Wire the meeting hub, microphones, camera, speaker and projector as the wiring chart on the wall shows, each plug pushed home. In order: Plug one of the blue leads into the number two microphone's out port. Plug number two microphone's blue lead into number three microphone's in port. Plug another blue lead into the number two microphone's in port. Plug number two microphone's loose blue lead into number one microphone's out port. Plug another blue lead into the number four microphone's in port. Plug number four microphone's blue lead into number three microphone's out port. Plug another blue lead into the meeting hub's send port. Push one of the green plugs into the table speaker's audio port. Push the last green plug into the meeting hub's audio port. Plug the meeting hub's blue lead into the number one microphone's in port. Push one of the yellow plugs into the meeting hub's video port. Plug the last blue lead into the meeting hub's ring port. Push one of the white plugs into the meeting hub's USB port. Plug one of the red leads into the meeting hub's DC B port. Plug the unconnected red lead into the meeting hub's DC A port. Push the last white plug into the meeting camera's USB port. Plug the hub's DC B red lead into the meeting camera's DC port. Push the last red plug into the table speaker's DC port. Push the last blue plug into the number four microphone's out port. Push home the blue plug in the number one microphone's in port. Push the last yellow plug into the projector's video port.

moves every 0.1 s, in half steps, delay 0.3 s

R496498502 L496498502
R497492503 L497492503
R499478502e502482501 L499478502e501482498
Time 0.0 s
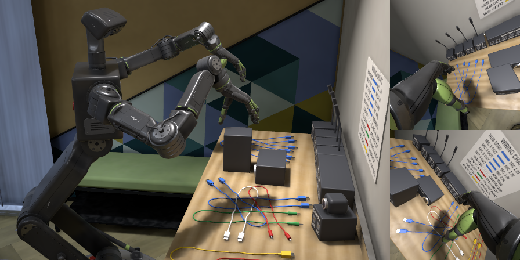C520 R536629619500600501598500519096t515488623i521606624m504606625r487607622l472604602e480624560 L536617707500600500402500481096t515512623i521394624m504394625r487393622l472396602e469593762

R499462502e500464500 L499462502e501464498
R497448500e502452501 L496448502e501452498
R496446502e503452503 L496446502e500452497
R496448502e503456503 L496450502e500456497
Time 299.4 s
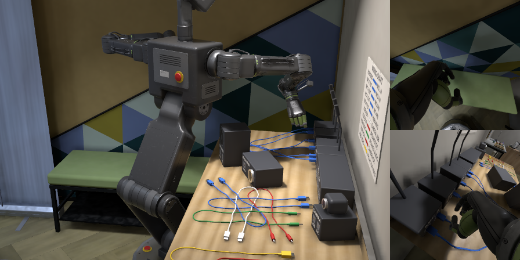C520 R627682748534594500499501400003t517534606i518562607m507543574r490541566l479539559e609603710 L489641851553585497535475410016t518475607i518431608m507456574r490460566l479461560e396596812

R499442470511446499500 L560548425493454505500e634522568
R499434467511446499500 L562534416493452505500e650522559
R499424467513444501500 L563518412493454505500e655516544
R498418466514442502500 L564510407490454505500e665502526
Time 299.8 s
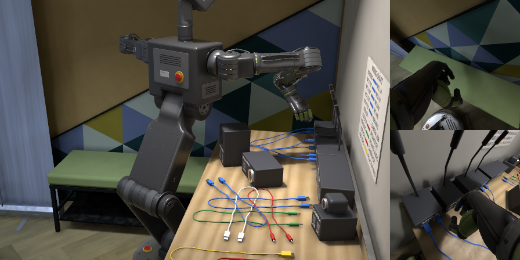C520 R628672743532592521539508408005t518532606i518562607m507543574r490541566l479539559e613593694 L501656840550586508561471426016t518475607i518431608m507456574r490460566l479461560e415599826

R499414465514444502500e470506352 L561500408490454505500e660480511
R503414463513444501500 L560494409493456505500e656464495
R508416460511444502500 L554488417493460505500e634460483
R510420461509444502500 L546488426493466502500
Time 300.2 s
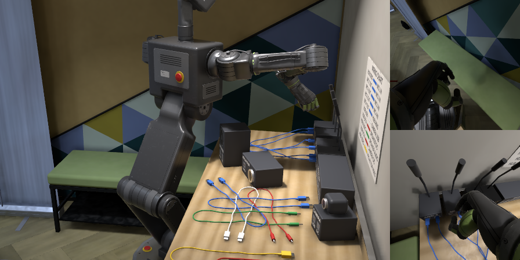C520 R627655738518589541573516433005t518532606i518562607m507543574r490541566l479539559e611586668 L514661821542589518583471452016t518475607i518431608m507456574r490460566l479461560e447602835

R512424465509448502500 L533490444494474500500e578458475
R511434469507454501500 L518494468496484502500e548452481
R508446475506464500500 L508494488e522470490
R503464484504476498500 L501498496498498499500
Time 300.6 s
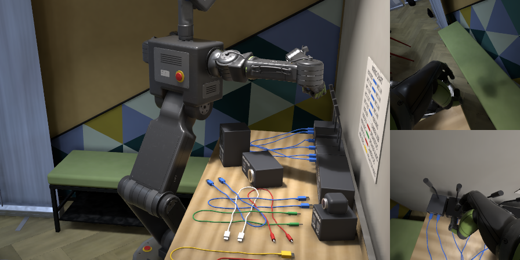C520 R629638729497586551593521469005t518532606i518562607m507543574r490541566l479539559e600593638 L525659804533591525593472478016t518475607i518431608m507456574r490460566l479461560e476596832

R501480493503488500500
hold
L497498500
hold
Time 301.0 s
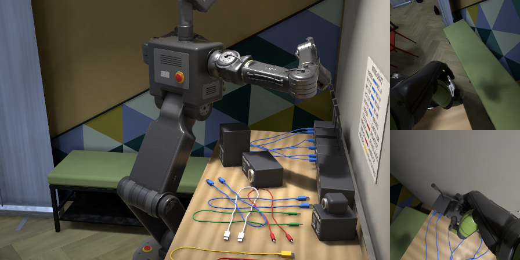C520 R630628725485583553597522492005t518532606i518562607m507543574r490541566l479539559e592600629 L526658801531591526595472484016t518475607i518431608m507456574r490460566l479461560e483589829

hold
hold
hold
hold
hold
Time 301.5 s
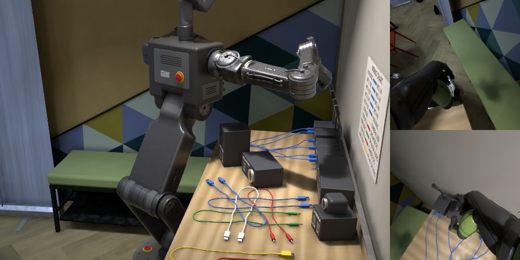C520 R630628725484583553597523493005t518532606i518562607m507543574r490541566l479539559e592600629 L526658801532591526595472483016t518475607i518431608m507456574r490460566l479461560e483590829

R494498500 L496498502
hold
R496496502 L496498502
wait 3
B500499498
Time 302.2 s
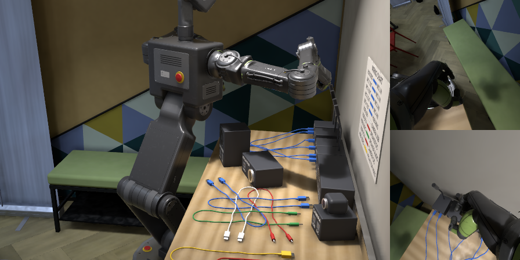C520 R630628725484583553597523493005t518532606i518562607m507543574r490541566l479539559e592600629 L526658802532591526595472483016t518475607i518431608m507456574r490460566l479461560e482589829

B498497492
B496494482
B494491472
B492487463
B489484455
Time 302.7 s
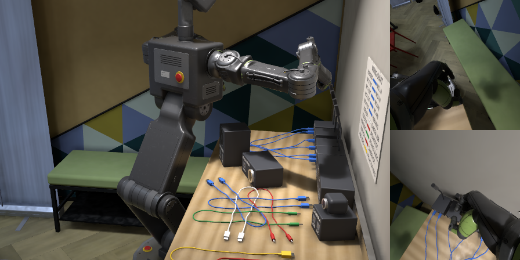C520 R630628723485583553597523491005t518532606i518562607m507543574r490541566l479539559e590600625 L528658801532591525594472482016t518475607i518431608m507456574r490460566l479461560e486589828

B487482447
B486480440
B485478434
B484476429
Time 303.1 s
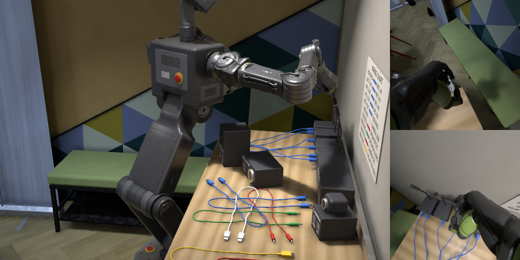C520 R632628703491583554596523482005t518532606i518562607m507543574r490541566l479539559e583600611 L538658790534591522592472473016t518475607i518431608m507456574r490460566l479461560e498589822

B482475424
B481474420
B480473418
L494498500 B480473418
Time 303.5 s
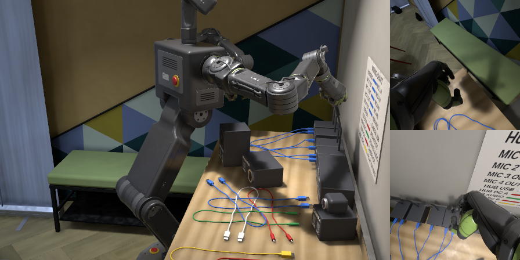C520 R630628664501583555590523464005t518532606i518562607m507543574r490541566l479539559e564600583 L554658768538591515585472456016t518475607i518431608m507456574r490460566l479461560e521589807

B480473417
B481473418
B481474421
R497498503 B482475425
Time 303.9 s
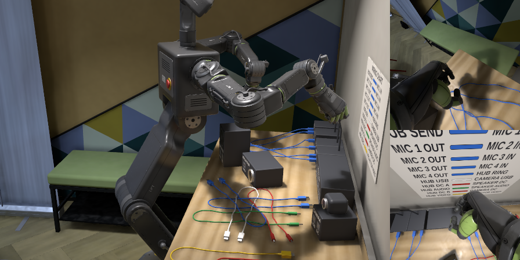C520 R616628616514583554579523443005t518532606i518562607m507543574r490541566l479539559e533600554 L568658736540591506572472437016t518475607i518431608m507456574r490460566l479461560e545589783

B483477429
B485478434
B487480442
B488482448
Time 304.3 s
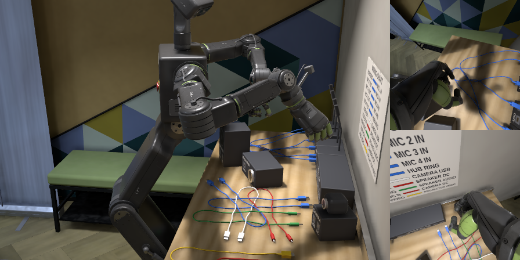C520 R592628575527583549563523426005t518532606i518562607m507543574r490541566l479539559e497600534 L573658703541591496555472421016t518475607i518431608m507456574r490460566l479461560e562590754

B490486456
B492489466
B494491475
B497494484
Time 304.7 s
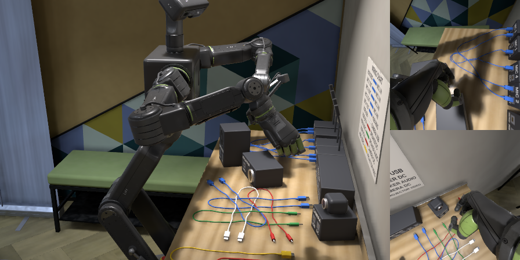C520 R568628548535583543549523416005t518532606i518562607m507543574r490541566l479539559e467600525 L572658677539591489540472413016t518475607i518431608m507456574r490460566l479461560e570590729

B499498492
hold
hold
hold
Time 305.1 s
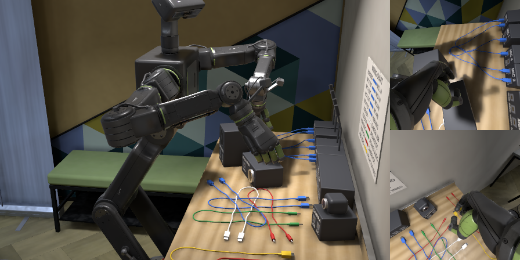C520 R555628537538583540542523412005t518532606i518562607m507543574r490541566l479539559e453600522 L570658665538591486533472410016t518475607i518431608m507456574r490460566l479461560e573590717

hold
hold
hold
hold
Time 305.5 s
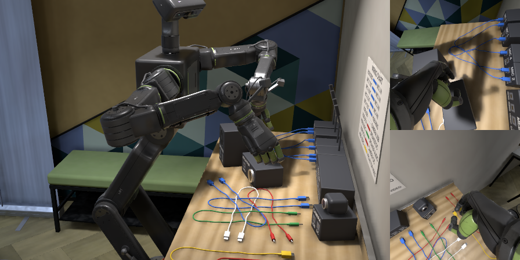C520 R555628538538583540542523412005t518532606i518562607m507543574r490541566l479539559e453600522 L571658665538591485532472410016t518475607i518431608m507456574r490460566l479461560e573590717

hold
L488504495503492500500e503494479
L473512485504482501500e502484449
L458522469507470501500e501480422
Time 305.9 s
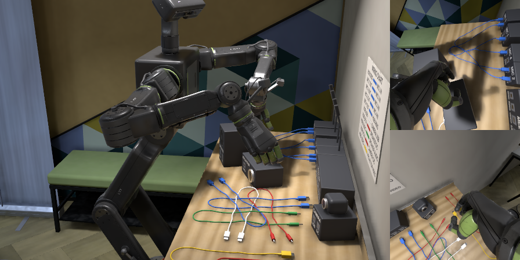C520 R555628537539583540542523412005t518532606i518562607m507543574r490541566l479539559e452600522 L570658665538591485532472410016t518475607i518431608m507456574r490460566l479461560e573590717

L445530460510460501500e501498411
L436534455513452503500
L431538454513448506500
L431540451513446506500
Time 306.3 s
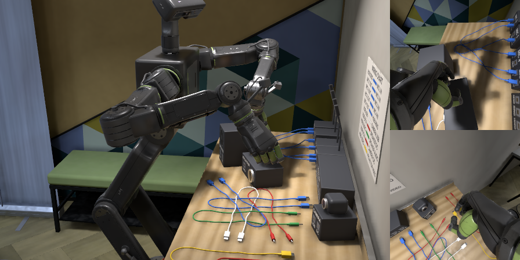C520 R555628537538583540542523412005t518532606i518562607m507543574r490541566l479539559e452600522 L566661662539592493544475414016t518475607i518431608m507456574r490460566l479461560e573587708

L431540451510446506500
L431540451509446508500e485570453
L431540451511446509500e481598467
L433540452509444511500e475616481
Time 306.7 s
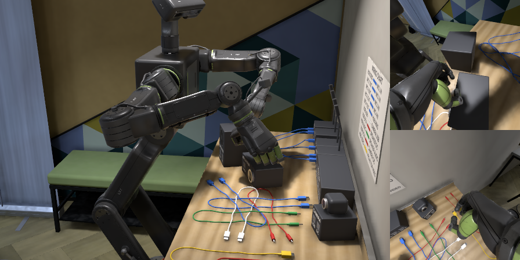C520 R555628537538583540542523412005t518532606i518562607m507543574r490541566l479539559e453600522 L551670652534592518574485434016t518475607i518431608m507456574r490460566l479461560e572595689

L436542455506446511500e468614494
L446544461505452510500e464602498
L455546469505462507500e462590498
L472540481502478504500e471558496
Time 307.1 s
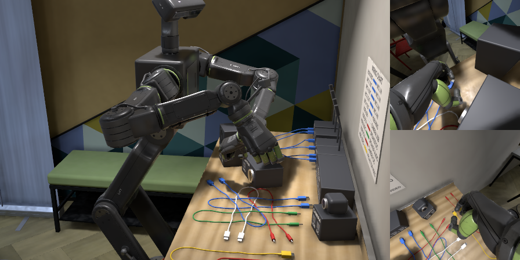C520 R555628537539583540542523412005t518532606i518562607m507543574r490541566l479539559e453600522 L536678642517592536595495468016t518475607i518431608m507456574r490460566l479461560e568614682

L485532493500490503500
L496516499
hold
L500500503498500499500
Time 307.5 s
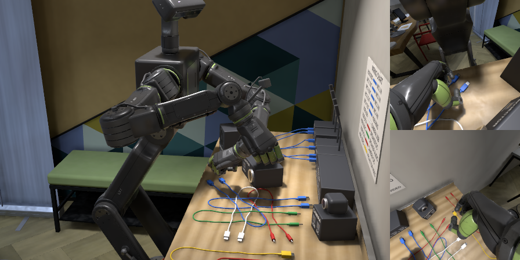C520 R555628537538583540542523412005t518532606i518562607m507543574r490541566l479539559e453600522 L526688635501590543600501496016t518475607i518431608m507456574r490460566l479461560e561633682

hold
L499498504
hold
hold
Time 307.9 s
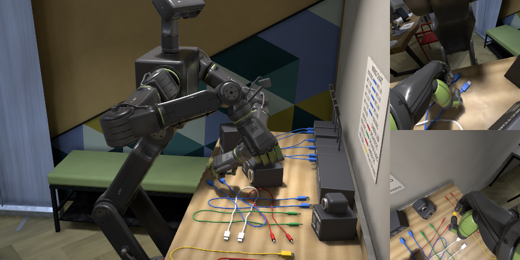C520 R555628537539583540542523412005t518532606i518562607m507543574r490541566l479539559e453600522 L525691635500591543600502497016t518475607i518431608m507456574r490460566l479461560e560634682

L499498502
L499496502
L497488500
L497480500
L496486499
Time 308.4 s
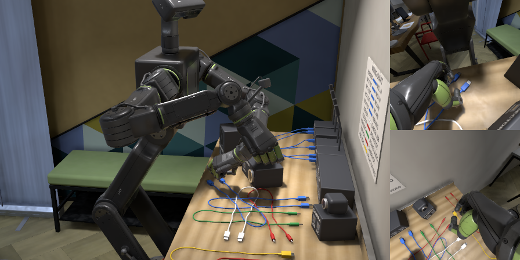C520 R555628537538583540542523412005t518532606i518562607m507543574r490541566l479539559e453600522 L525690635500591542600501497016t518475607i518431608m507456574r490460566l479461560e560634682

L494496500
L496508502
L499514502
L499510502
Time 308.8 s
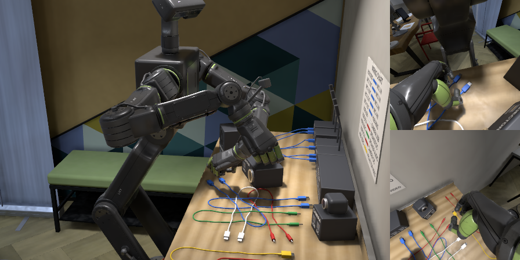C520 R555628537538583540542523412005t518532606i518562607m507543574r490541566l479539559e453600522 L525688634500591542600501497016t518475607i518431608m507456574r490460566l479461560e560633682

hold
hold
hold
hold
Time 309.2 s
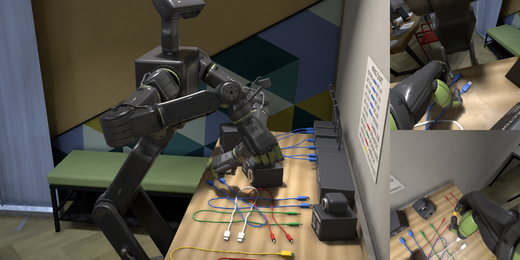C520 R555628537538583540542523412005t518532606i518562607m507543574r490541566l479539559e453600522 L525690634500591542600501497016t518475607i518431608m507456574r490460566l479461560e560634681

L500502506499484502500t499504500i499496500
L502504510499468502500
L502506513500456500500
L501508514500450500500
L501508514500448500500
L501508514500446500500
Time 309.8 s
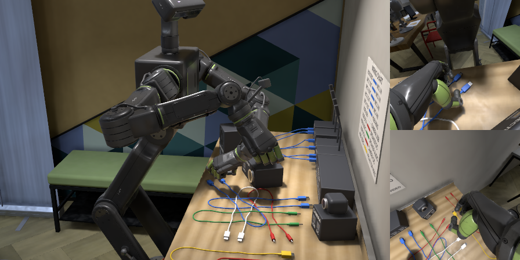C520 R555628537539583540542523412005t518532606i518562607m507543574r490541566l479539559e453600522 L525691635495591542600502509021t517478607i517428608m507456574r490460566l479461560e561635686

L500508516500446500500
L501508517500446500500
L501508517499446502500
L501510517497448500500
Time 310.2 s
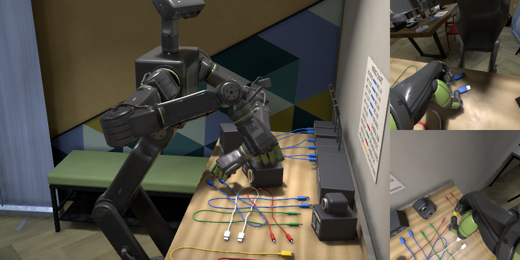C520 R555628537538583540542523412005t518532606i518562607m507543574r490541566l479539559e453600522 L525693637479590537589502545022t517479607i517427608m507456574r490460566l479461560e562638700

L501512517500450500500
L501516514500454500500
L499524510500470500500
L499526504
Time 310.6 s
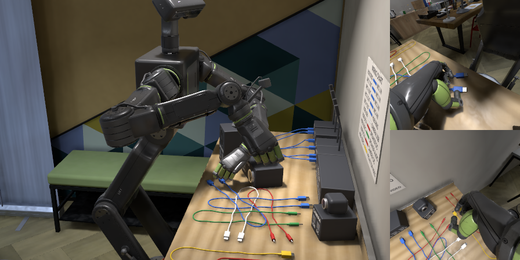C520 R555628537539583540542523412005t518532606i518562607m507543574r490541566l479539559e453600522 L525695640466591526565502576022t517479607i517427608m507456574r490460566l479461560e560640718

L499520502500514500500
L495518503500532500500
L503498503500494500500
hold
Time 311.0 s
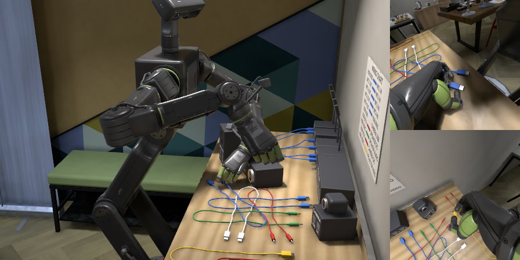C520 R555628537539583540542523412005t518532606i518562607m507543574r490541566l479539559e453600522 L525699641462591517546502589022t517479607i517427608m507456574r490460566l479461560e557641726

hold
hold
hold
L496498499
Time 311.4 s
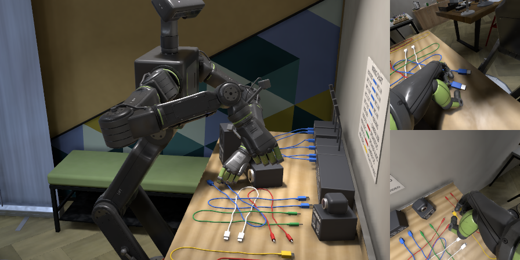C520 R555629537538583540542523412005t518532606i518562607m507543574r490541566l479539559e453600522 L526699641463591518547502588022t517479607i517427608m507456574r490460566l479461560e557641726

hold
hold
hold
hold
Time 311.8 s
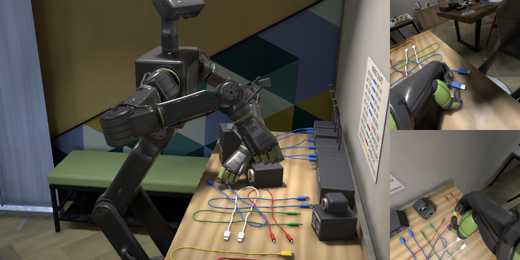C520 R555628537539583540542523412005t518532606i518562607m507543574r490541566l479539559e452600522 L526699641463591517547502588022t517479607i517427608m507456574r490460566l479461560e557641726

hold
L499486502
L499472502
L500468503
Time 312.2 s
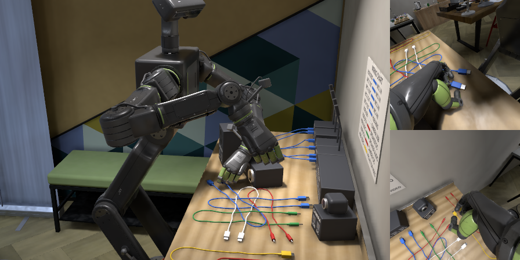C520 R555628537538583540542523412005t518532606i518562607m507543574r490541566l479539559e453600522 L526699641463591517547502588022t517479607i517427608m507456574r490460566l479461560e557641726

L499474504
L497484503
hold
L499498502
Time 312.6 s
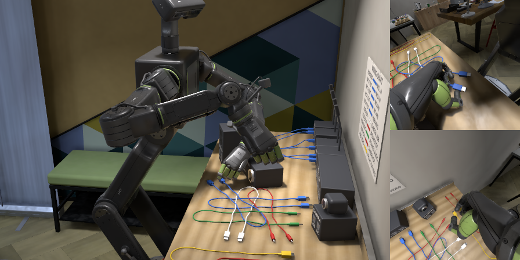C520 R555628537538583540542523412005t518532606i518562607m507543574r490541566l479539559e453600522 L526695641463591517547502588022t517479607i517427608m507456574r490460566l479461560e558640726

hold
hold
L499482502500504500500t500496499i500504499l500500499
L497466500500512500500t501486495i502514494m500500498r500500498l500500498
L497458495500528500500t501495499i501505498m499500500r500500499l500500499
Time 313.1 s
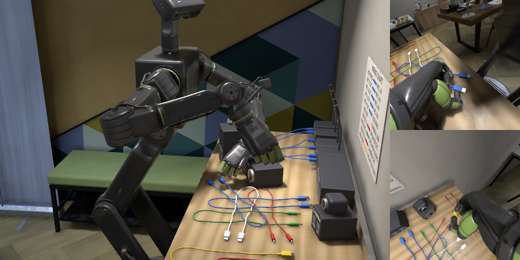C520 R555628537538583540542523412005t518532606i518562607m507543574r490541566l479539559e453600522 L526693641463591517547502588022t517479607i517427608m507456574r490460566l479461560e559639726

L497462492500542500500t502485495i503514494m500500498r500500498l500500498
L494472489502550501500t500505502i499495503m500500502r500500501l500500501
L492486491503554500500
L491494492500554500500
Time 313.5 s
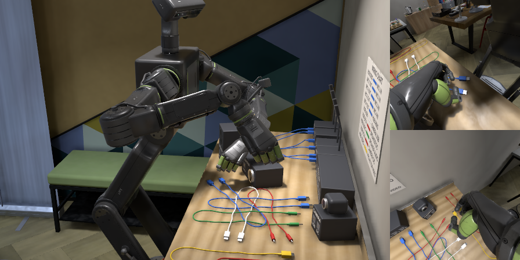C520 R555628537539583540542523412005t518532606i518562607m507543574r490541566l479539559e453600522 L526687640465591523559502581009t517470604i518436605m506456573r490460565l479461559e561637723

L491500492500552500500
L489504491500554500500
L489504491500554500500
L491502492500552500500
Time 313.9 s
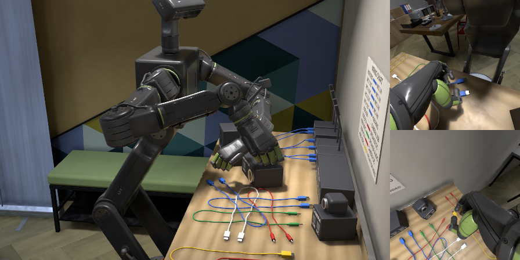C520 R555628537538583540542523412005t518532606i518562607m507543574r490541566l479539559e453600522 L525684638476591535585502552015t517474606i517432607m506456574r490460566l479461559e564634707

L494502492500552500500
L498506493500552500500
L501512493500548500500
L501520496498534499500e477512459
